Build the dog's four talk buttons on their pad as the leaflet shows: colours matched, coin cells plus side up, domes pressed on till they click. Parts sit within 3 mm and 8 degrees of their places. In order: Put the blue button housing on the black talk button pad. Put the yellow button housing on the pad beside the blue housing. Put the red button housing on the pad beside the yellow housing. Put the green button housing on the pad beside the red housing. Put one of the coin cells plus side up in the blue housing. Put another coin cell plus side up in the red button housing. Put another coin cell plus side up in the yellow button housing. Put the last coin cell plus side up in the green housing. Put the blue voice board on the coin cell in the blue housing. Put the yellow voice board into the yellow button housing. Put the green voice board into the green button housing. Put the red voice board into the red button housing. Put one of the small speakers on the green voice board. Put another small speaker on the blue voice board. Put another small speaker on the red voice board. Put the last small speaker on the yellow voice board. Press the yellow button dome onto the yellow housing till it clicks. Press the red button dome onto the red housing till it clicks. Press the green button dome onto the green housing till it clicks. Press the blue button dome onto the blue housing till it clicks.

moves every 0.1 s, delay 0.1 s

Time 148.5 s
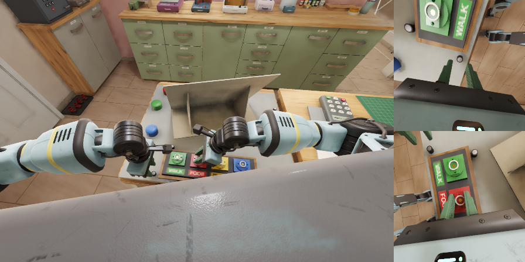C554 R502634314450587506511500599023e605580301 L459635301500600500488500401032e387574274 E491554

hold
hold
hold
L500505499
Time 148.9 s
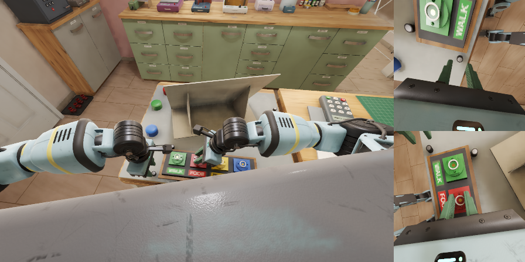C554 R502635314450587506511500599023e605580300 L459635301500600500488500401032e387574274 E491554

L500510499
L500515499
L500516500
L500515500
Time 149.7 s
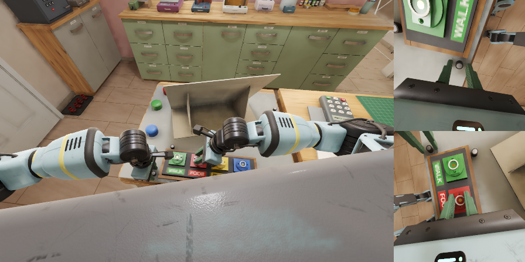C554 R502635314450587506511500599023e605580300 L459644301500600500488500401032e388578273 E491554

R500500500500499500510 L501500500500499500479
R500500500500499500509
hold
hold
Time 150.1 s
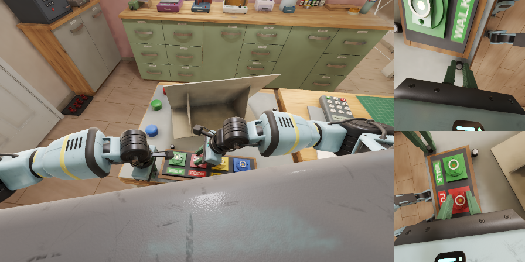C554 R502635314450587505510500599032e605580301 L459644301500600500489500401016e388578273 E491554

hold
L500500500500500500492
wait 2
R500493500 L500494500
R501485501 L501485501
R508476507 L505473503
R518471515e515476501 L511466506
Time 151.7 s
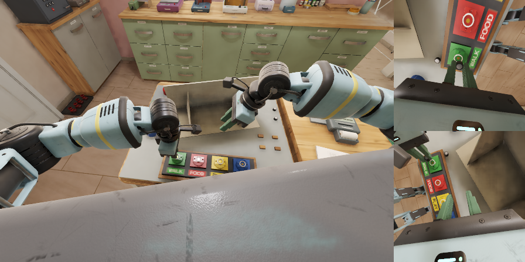C554 R529602336459591508519500598032e621557298 L481630315500600500489500401016e409573289 E491554

R535471526499505495500
R537472525499506494500
R540473522499506494500e507483495 L500500500
R542475520499505495500e508484493
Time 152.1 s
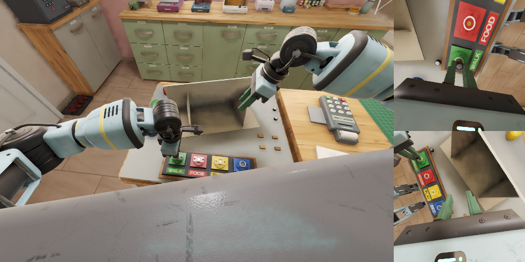C554 R545589347467594510527500596032e624550296 L482630315500600500489500401016e409574289 E491554

R545479517498505495500e509487492
R548482514498505495500
R550486510498505495500
R551491507499506494500
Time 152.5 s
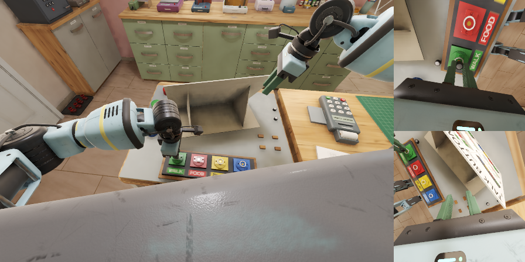C554 R566580354474596509535501594032e629545291 L482630315500600500489500401016e409574289 E491554

R550504507498506494500
R548515509498505495500
R540528513498505495500
R531538515498505495500
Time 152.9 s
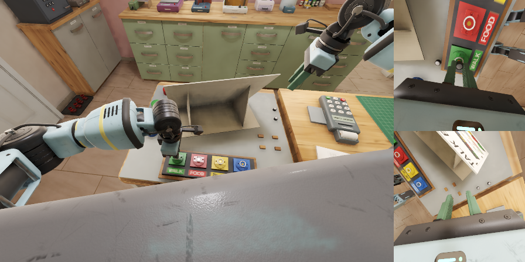C554 R587583358482598508543500590032e632546287 L482630315500600500489500401016e409574289 E491554

R522544516498505495500
R516547517498506495500
R512548517498506495500
R510549516498505495500e486512515
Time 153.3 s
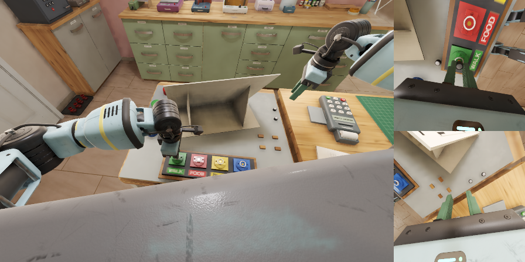C554 R597603365490599505550500587032e629552291 L482630315500600500489500401016e409574289 E491554

R509549516498505495500
R508548515498505496500
R506543512498505496500
R504535509498504497500
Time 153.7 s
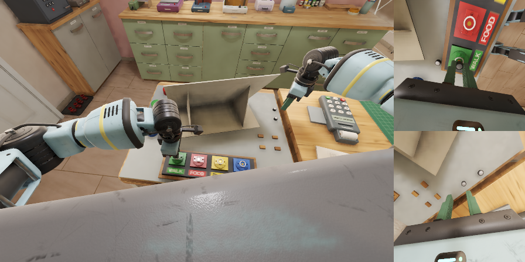C554 R601624371497600502557501582032e621559297 L482630315500600500489500401016e409574289 E491554

R502525505499502498500
R501516502500501498500
R500508501500501499500
hold
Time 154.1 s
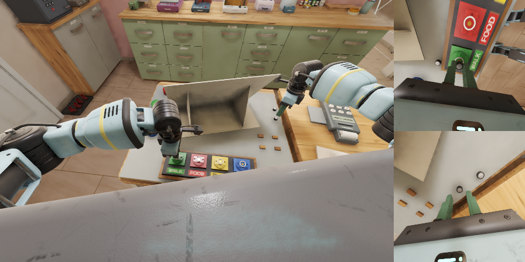C554 R602634373500600500559500581032e617562300 L482630315500600500489500401016e409574289 E491554

hold
hold
L500503500
L500506501
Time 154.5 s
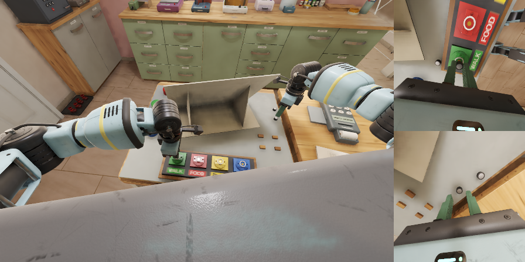C554 R602634373500600500559500580032e617562300 L482631315500600500489500401016e409574289 E491554

L500507501
L500507500
L500507500
L500506500
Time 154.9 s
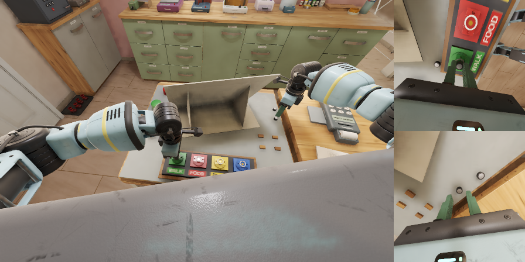C554 R602634373500600500559500580032e617562300 L482634315500600500489500401016e409575289 E491554

hold
L500502500
hold
hold
R500505500
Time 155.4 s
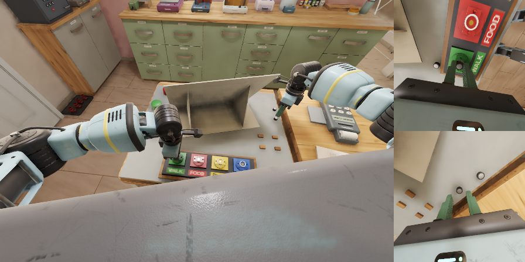C554 R602634373500600500559500580032e617562300 L482635315500600500489500401016e409576288 E491554

R500511500
R500515500
R500516500
R500514500
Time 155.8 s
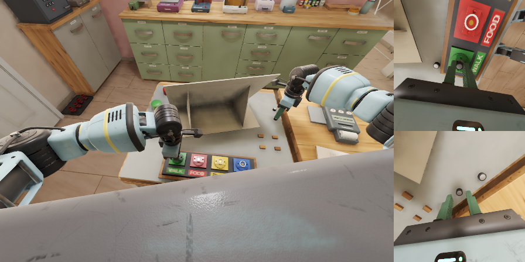C554 R602639373500600500559500580032e615565300 L482635315500600500489500401016e409576288 E491554

R501511500
R500507500
R500504500
hold
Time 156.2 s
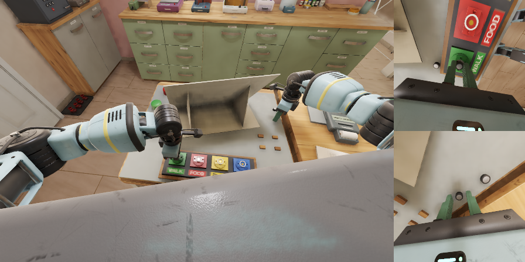C554 R602643373500600500559500580032e614566301 L482635315500600500489500401016e409576288 E491554

hold
R500500500500500500479 L500500500500500500510
hold
hold
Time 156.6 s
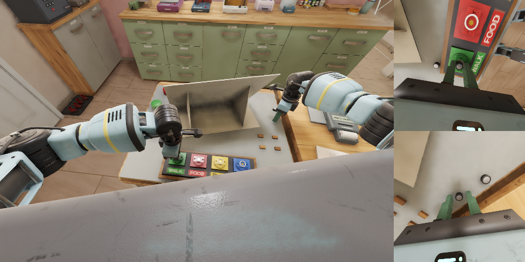C554 R602644373500600500559500580021e614566301 L482635315500600500489500401026e409576288 E491554

L500500500
hold
R500500500500500500492
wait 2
R500492500 L500493500
R499483499 L500487500500499500500
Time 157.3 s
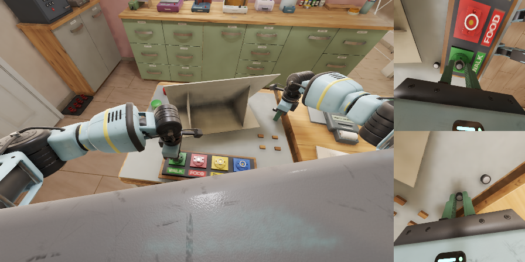C554 R602642373500600500559500580017e615566300 L482634315500600500489500401026e409575288 E491554

R497470499 L500488502500492498500
R495461497 L499493504500485496500
R491453496 L497497506500482495500
R487450494 L497499508500482495500
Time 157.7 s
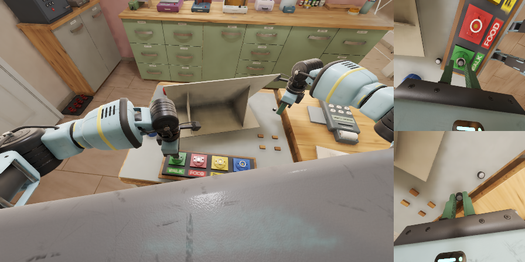C554 R600626372500600500559500580017e619559299 L481630317505600501508500400026e407575287 E491554

R483450491 L497501508500482496500
R480453487 L497501509501482496503
R476460479 L497502509502482495500
R473468470 L498502508502482495500
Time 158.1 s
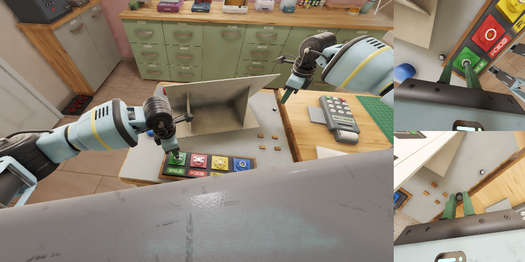C554 R591605366500600500559500580017e623552296 L480631321511599504536500407029e404578285 E491554

R473480462e514490487 L497502508502482496500
R473492456 L497502509502482496500
R474503453 L497503509502482496500
R476509452 L497502509503482496503
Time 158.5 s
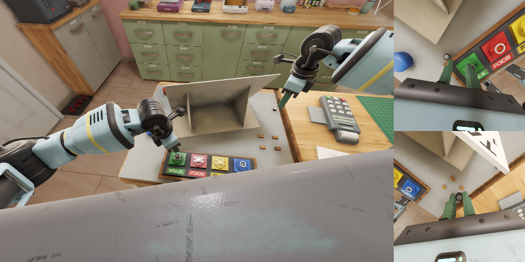C554 R579600347500600501559499580017e630549289 L479631324515598511560500420029e402580282 E491554

R477513452 L497503509503482497500
R477516452 L496503509503481497500
R478517453 L496503509504481497500
R477517453 L496503509504482497500
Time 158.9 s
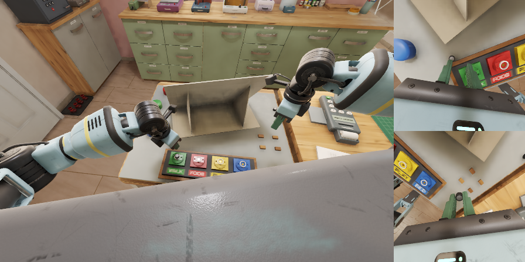C554 R569606327500600501559499580017e633551284 L477633328515597521580500441032e401583280 E491554

R477517454 L496502509504482498500
R476518455 L496503509504482498500
R473521459e491511510 L496502509504484498500
R470524467e484515517 L496502507504486498500
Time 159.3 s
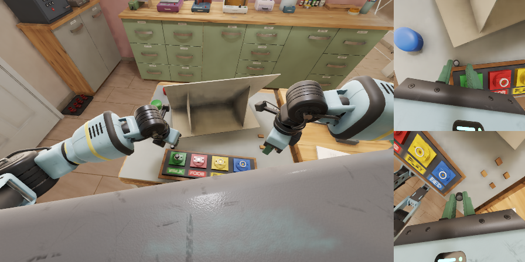C554 R558615307500600500559499580017e632555286 L475634332512595530593500464032e402586278 E491554

R471525489e478518522 L497502504502491499500
R474526510 L499501502
R482524515
R490519511
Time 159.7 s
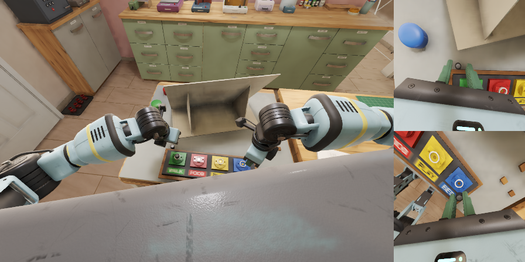C554 R547626307501600500559500580017e623563294 L475635333510594533596500472032e402587277 E491554

R496512505
R499505501
hold
L500500500
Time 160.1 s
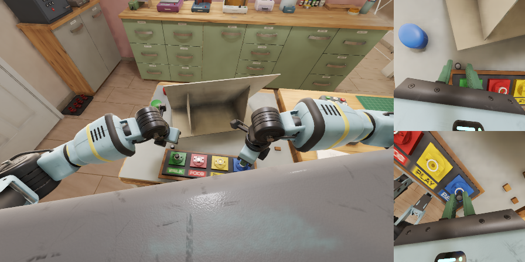C554 R546629309500600500559500580017e621565295 L475634333510594533596500471032e402587278 E491554

R500501500
hold
R500500500
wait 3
R500503500
R499505500
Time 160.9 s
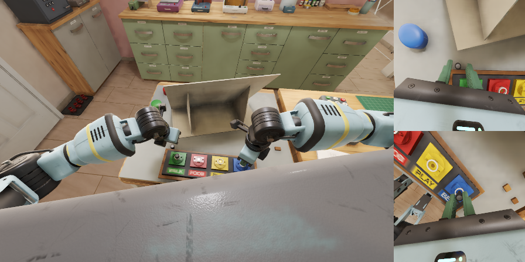C554 R546630309500600500559500580017e621565295 L475634333510594533596500471032e402587278 E491554

R499507500
R500507500
R500506500
R500505500
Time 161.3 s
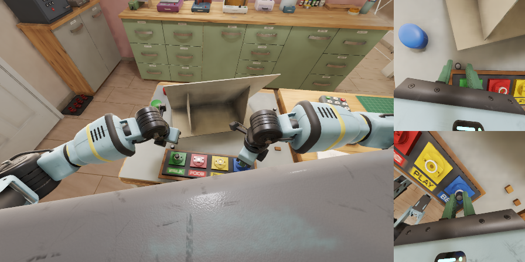C554 R546633309500600500559500580017e621567295 L475634333510594533596500471032e402587278 E491554

R500504500
hold
hold
R500500500
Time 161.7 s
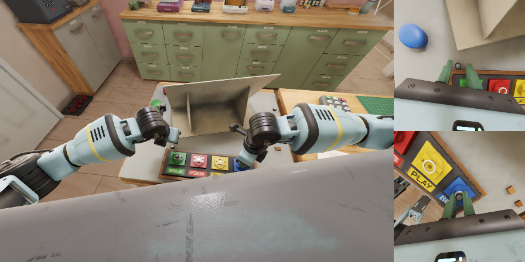C554 R546634309500600500559500580017e621567295 L475634333510594533596500471032e402587278 E491554

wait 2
L500505500
L500511500
L500515500
L500516500
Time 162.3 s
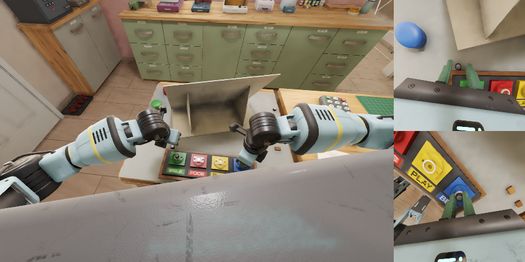C554 R546634309500600500559500580017e621567295 L475638333510594532596500471032e403589277 E491554

L500515500
L500512500
L500507500
L500503500
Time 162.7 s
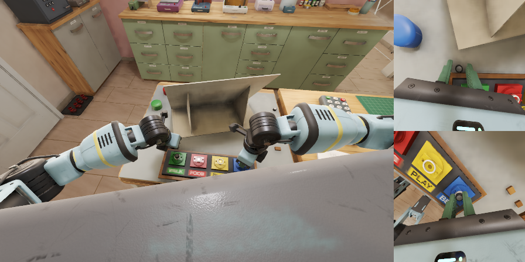C554 R546634309500600500559500580017e621567295 L475644333510594532596500471032e403591276 E491554

hold
hold
R500500500500500500510 L500500500500500500478
hold
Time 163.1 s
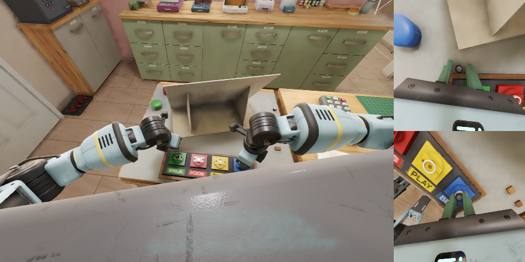C554 R546634309500600500559500580021e621567295 L475644333510594533596500471030e403591276 E491554

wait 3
L500500500500500500493
hold
hold
R500493500 L501494500e499495503
R502485501500501500500 L501487499
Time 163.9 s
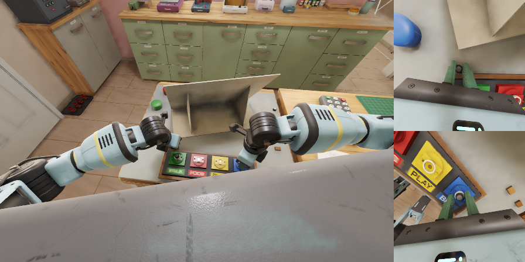C554 R546634309500600500559500580027e621567295 L475644333510594532596500471016e403590276 E491554

R512480508501504501500 L504477497
R524480514502506502500 L509470493
R535485520503508503500 L521469487
R542492525503509504503 L531475479
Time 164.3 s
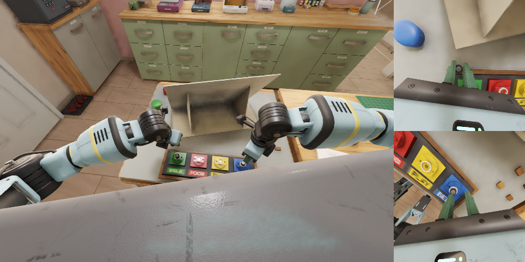C554 R553625313498600503565499576027e629560288 L478633331510594533596500472016e405587279 E491554

R546497527503509504500 L538484476
R546498528503509503503 L540493474
R545499528503509503500 L537499475
R543499530504510503500 L532501478
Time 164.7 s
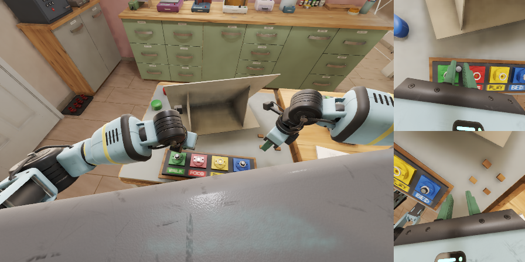C554 R573624325493599507575500566031e638554275 L494627321510594533596500471016e417589284 E491554

R541499534504510503500 L524505484
R537499538504509502500 L515508490
R531500543504509502500 L507507496
R524500548504509502500e493501515 L502504499
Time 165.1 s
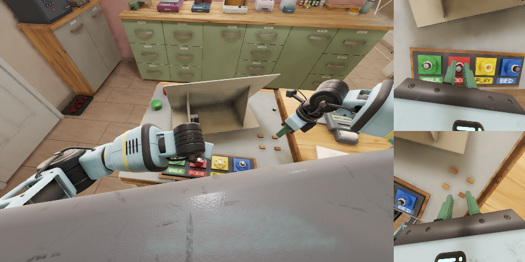C554 R591623341491599514584500555031e640553273 L503629314510594533596500471016e423592284 E491554

R519500551505509502500
R514500553505509502500
R512501553504510502500
R511502553505510501500
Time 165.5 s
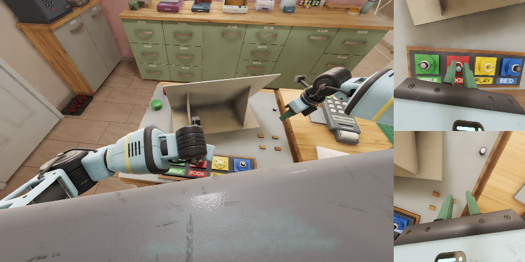C554 R599623363489597522590501543031e633555283 L504629314510594533596500471016e423592284 E491554

R510504553505509501500
R510507551505509501500
R508514542505508501500
R505519530504507501500
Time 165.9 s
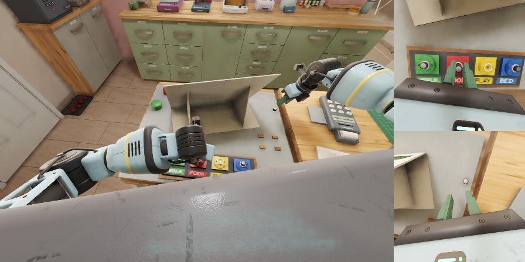C554 R604626385490595529596501529031e622560296 L504629314510594533596500471016e423592284 E491554

R502519516503505500500
R500515506502503500500
R499508501
R499502501
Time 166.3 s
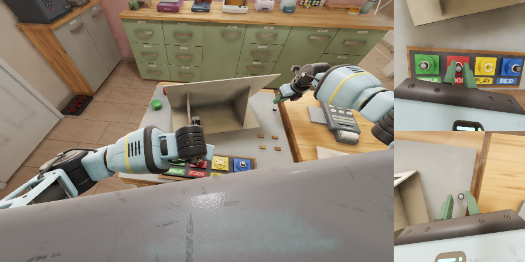C554 R605633391491594533597501523031e618564299 L504629314510594533596500471016e423592284 E491554

hold
hold
L500503501
L500506501
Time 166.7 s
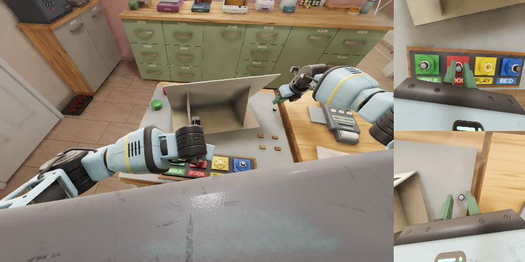C554 R605633392492594533597500523031e617564299 L504630314510594533596500471016e423592283 E491554

L500508500
L500508500
L500506500
L500505500
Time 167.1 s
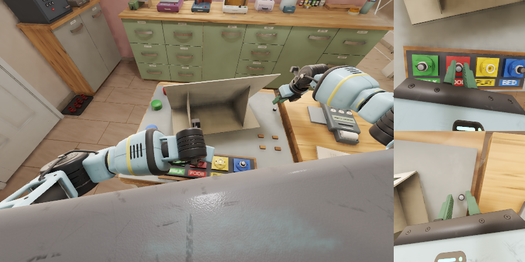C554 R605633392492594533597500523031e618564299 L504633314510594533596500471016e423593283 E491554

L500504500
hold
L500501500
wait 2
R501505500
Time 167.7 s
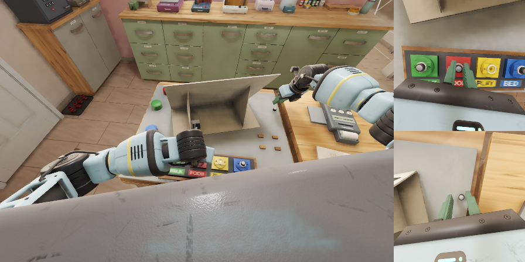C554 R605633392492594533597500523031e618564299 L504634315510594533596500471016e423593282 E491554

R501511499
R500515499
R500517500
R500515501
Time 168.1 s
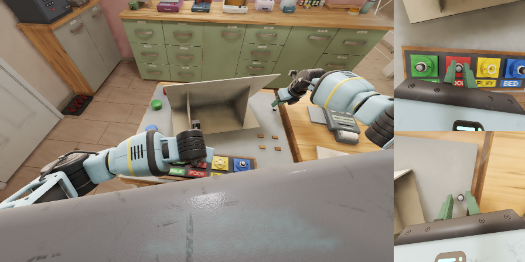C554 R605639391492594533597500523031e616567299 L504634314510594533596500471016e423593282 E491554

R500511500
R500507500
hold
R500501500
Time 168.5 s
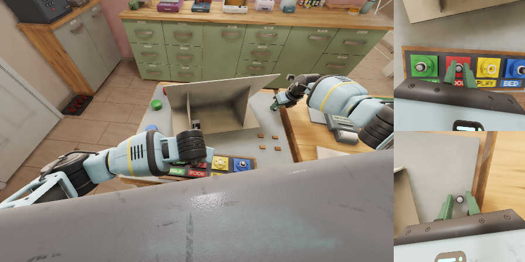C554 R605643391492594533597500523031e615568300 L504634314510594533596500471016e423593282 E491554

R500500500500500499481 L500501500500500500510
hold
hold
hold
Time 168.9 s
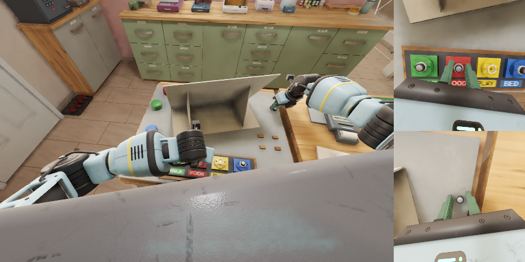C554 R605643391492594533597500523031e615568300 L504634314510594533596500471026e423593282 E491554

R500500500
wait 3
R500500500500500500492
hold
hold
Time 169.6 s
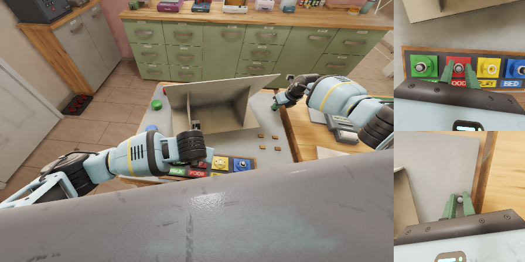C554 R605643391492594533597500523017e615568300 L504634314510594533596500471026e423593282 E491554

R500493500 L500494500
R500484499 L498487501500500500503
R498472495 L486484504498500501500
R495465488 L471486507496501501514
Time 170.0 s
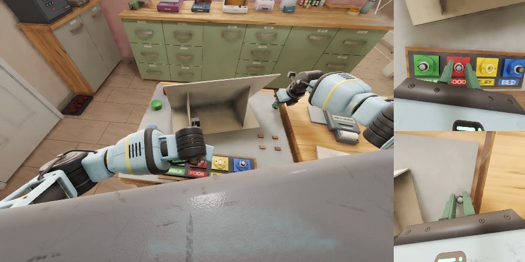C554 R605636390492594533597500523017e618565298 L501630315509594532596500471029e421591283 E491554

R489465476 L459490510495501501500
R484473464 L453495512495501502512
R481484456e527484472 L451497513495502502500
R479493452 L451497514494502502513
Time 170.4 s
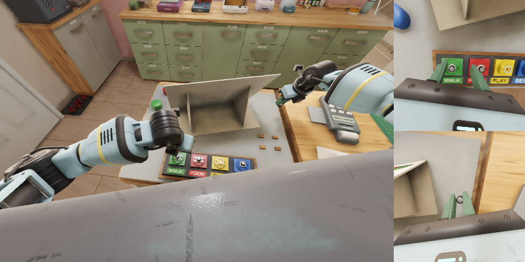C554 R599624376493594534597499523017e630557287 L481627320508597524595500469053e406586281 E491554

R478498451499500501500 L451497514494501502500
R478501451 L450498513494501502503
R477500452 L450497513495502502500
R476500452 L451497513495502502500
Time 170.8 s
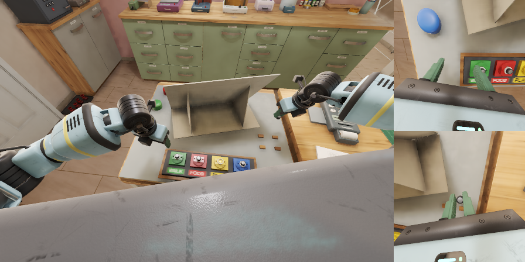C554 R589623355493594534597499523017e638554276 L459625326506599515594500467069e393581275 E491554

R472500454 L451498513494501503500
R468501458 L451497514494501503500
R463501463 L451497514495501502500
R459501467 L453497513495501502500
